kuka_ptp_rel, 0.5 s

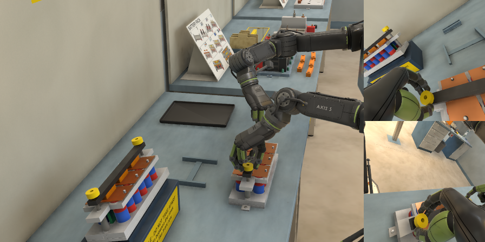R joints 84 3 -83 67 115 -77 -66, 432 116 128, 0 0 -100, -60 80 0, 26, tips 15 23 125, 24 64 126, 7 64 126, -10 40 66, -21 39 60. L joints 89 80 -91 114 62 -61 48, 474 381 127, 0 0 -100, -99 -12 0, 24, tips 16 -28 124, 24 -67 126, 6 -67 125, -10 -40 65, -21 -39 59. Torso joints 430. Base. Camera 460 1640 822, 14 -90 -40, -99 -14 -4

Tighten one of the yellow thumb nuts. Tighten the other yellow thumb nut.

R: PTP_REL {A1 5.64, A2 9.72, A3 -9.17, A4 23.25, A5 -22.72, A6 24.41, A7 58.96}
R: GRIP(6.8)
R: SET_thumb({thumb_x 1.8, thumb_y 27.7, thumb_z -8.4})
R: SET_index({index_x -1.8, index_y -10.8, index_z -4.3})
R: SET_middle({middle_x -1.0, middle_y -13.5, middle_z -5.9})
R: SET_ring({ring_x 0.6, ring_y -0.2, ring_z -4.6})
R: SET_little({little_x 0.8, little_y 2.0, little_z -4.5})
L: PTP_REL {A1 -2.29, A2 -1.08, A3 2.66, A4 -15.89, A5 40.06, A6 5.01, A7 -69.53}
L: GRIP(6.2)
L: SET_thumb({thumb_x 1.7, thumb_y -12.9, thumb_z -6.8})
L: SET_index({index_x -1.3, index_y 7.7, index_z -3.2})
L: SET_middle({middle_x 0.1, middle_y 7.3, middle_z -3.4})
L: SET_ring({ring_x 0.1, ring_y 0.2, ring_z -4.0})
L: SET_little({little_x 0.8, little_y -1.1, little_z -2.9})
SET_torso({t1 0.9})
